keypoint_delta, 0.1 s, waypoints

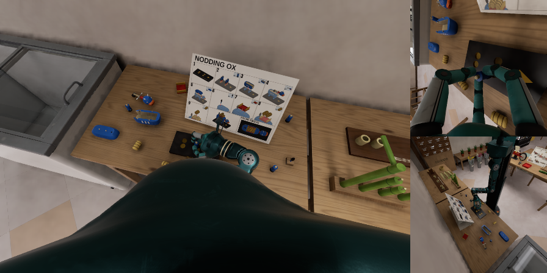R -37 660 306, -59 71 38, 58 70 -41, 17, tips 0 -15 149, 15 9 151, -15 9 151. Base. Head -5 63. Camera 742, 0 89 45, 100 0 0

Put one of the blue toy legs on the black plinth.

R500513500509510494492490505t500501499i490495495m509496496
